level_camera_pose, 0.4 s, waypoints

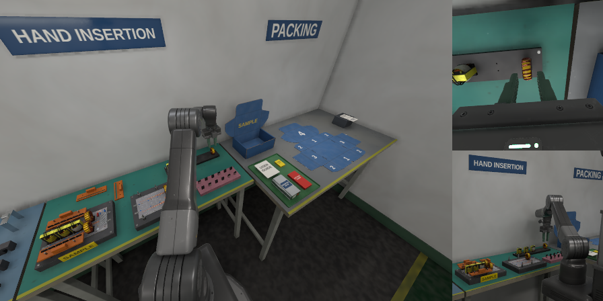R -90 611 832, 0 100 0, 86 1 52, 32. Base. Camera 701, 0 62 78, 100 0 0
R478653458500600500586501552032 B500500500

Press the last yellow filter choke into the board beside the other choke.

R477654458500600500586500552032
